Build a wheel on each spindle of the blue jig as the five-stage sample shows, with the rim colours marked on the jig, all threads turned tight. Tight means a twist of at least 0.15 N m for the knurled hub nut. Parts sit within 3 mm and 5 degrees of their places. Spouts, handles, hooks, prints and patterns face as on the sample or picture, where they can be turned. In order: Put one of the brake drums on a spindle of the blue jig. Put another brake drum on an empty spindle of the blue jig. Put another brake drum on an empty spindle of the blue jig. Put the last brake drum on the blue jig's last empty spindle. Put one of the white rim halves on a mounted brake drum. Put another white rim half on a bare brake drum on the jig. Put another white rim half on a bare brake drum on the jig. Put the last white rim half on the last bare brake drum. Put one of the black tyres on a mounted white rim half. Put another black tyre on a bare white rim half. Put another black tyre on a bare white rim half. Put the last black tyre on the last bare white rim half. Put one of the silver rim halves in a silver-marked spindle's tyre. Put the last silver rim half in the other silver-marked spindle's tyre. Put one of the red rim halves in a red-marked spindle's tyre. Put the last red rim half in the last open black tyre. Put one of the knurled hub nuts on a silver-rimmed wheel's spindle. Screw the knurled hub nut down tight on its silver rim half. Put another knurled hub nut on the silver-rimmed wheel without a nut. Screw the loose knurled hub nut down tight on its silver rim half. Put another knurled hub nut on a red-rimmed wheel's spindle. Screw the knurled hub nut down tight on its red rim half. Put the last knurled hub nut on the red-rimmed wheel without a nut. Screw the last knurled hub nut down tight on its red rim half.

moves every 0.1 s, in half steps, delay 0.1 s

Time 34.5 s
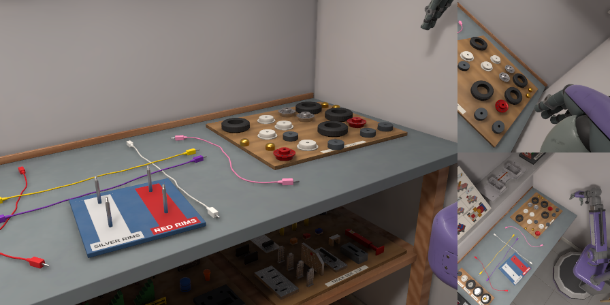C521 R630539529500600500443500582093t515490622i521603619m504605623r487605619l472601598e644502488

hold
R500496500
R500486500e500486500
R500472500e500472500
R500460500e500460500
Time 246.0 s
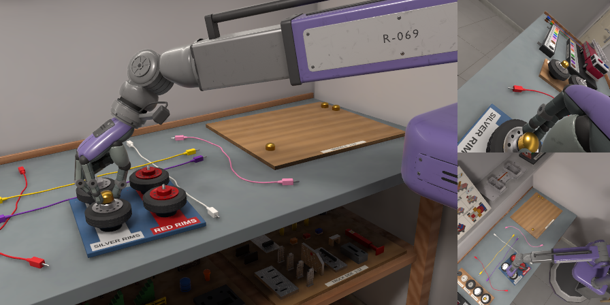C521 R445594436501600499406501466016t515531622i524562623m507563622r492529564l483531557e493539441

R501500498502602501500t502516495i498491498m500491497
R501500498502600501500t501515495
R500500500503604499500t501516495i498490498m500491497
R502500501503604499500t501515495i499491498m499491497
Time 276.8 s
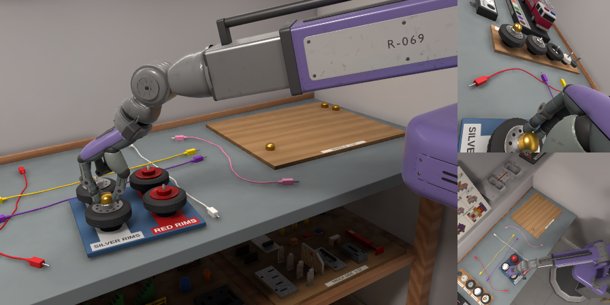C521 R445595436501600499404501529016t511531621i523562622m506563622r492529566l483530558e496540429

R502498501503606499500t508518493r500500497
R501498503503608499500t509518494l501500500
R501498503503608499500
R502498501503608499500
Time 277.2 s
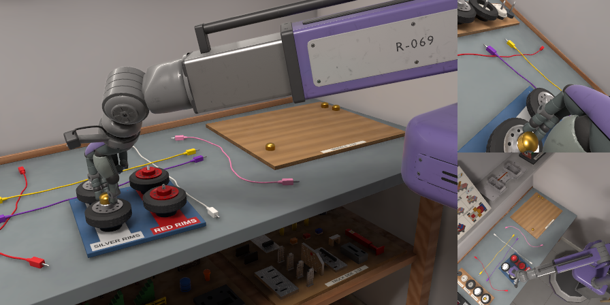C521 R445595436500600499449501586015t509532621i524562622m507562622r492529565l483531556e489540414

R502498501501606498500t512518493i498494498
R500496500501608498500
R497496501499608497500t515517494i498493498m499493498
R496496500499606497500
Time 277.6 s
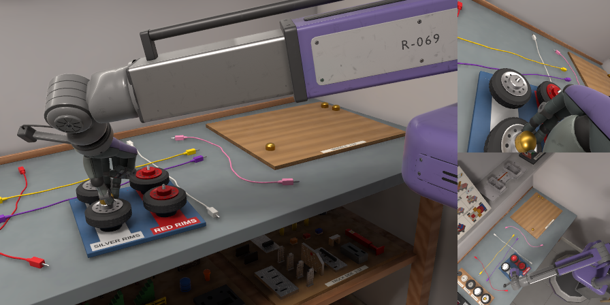C521 R446595436499600500523500597011t507534620i523563622m506559621r492529564l483531556e471540408

R494496501499598497500t510508498i499495499m500498499r500500499
R493496503499582497500t502499500i500499500m501501500r500500499
R494496506499556497500t502497501i501500500r499500500
R497496505499528497500t503497501i500501500m500501500r499500500
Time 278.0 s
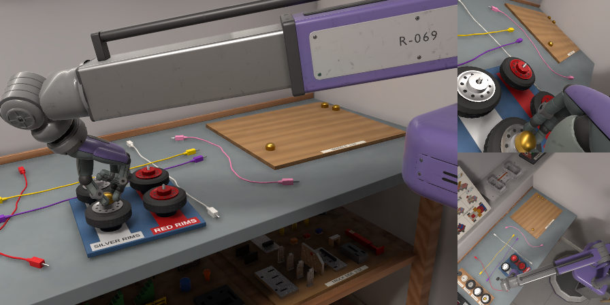C521 R446595436499600500576500565012t504535620i523564623m506560622r492529564l483531556e453541412

Rt503498500m500500499r500500499
Rt503498500i500502500m500501499r500500499
Rt503496500i500504500m500504499
Rt503496500i500503500
